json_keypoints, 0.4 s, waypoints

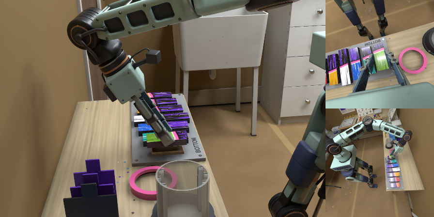R 509 10 66, -50 4 -86, 10 100 -1, 39. Base. Camera 631 745 457, -15 -90 -41, -98 18 -4
{"arm": {"points": [569.2, 4.9, 169.8, 506.1, -19.4, 66.3, 511.9, 39.3, 65.9]}, "base": [0.0, 0.0, 0.000]}

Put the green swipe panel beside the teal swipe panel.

{"arm": {"points": [569.3, 4.9, 149.7, 508.0, 0.0, 46.2, 510.0, 19.9, 46.0]}, "base": [0.0, 0.3, 0.000]}
